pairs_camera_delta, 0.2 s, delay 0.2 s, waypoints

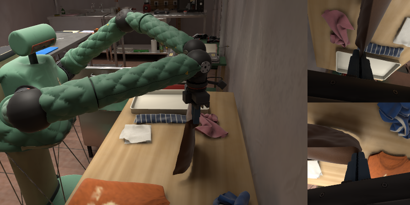R 149 61 886, 5 89 46, 25 44 -87, 2. L 174 -55 1113, 8 70 71, -99 0 11, 2. Base. Camera 746, -4 -89 -46

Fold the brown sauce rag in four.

R: position x=-38 y=+26 z=+18 rotation rx=-0.3 ry=+0.0 rz=-0.2 grip=-1 | L: position x=-37 y=+25 z=+18 rotation rx=-0.4 ry=-0.4 rz=+0.4 grip=-2 | base forward=+0 left=+0 turn_left=+0.0
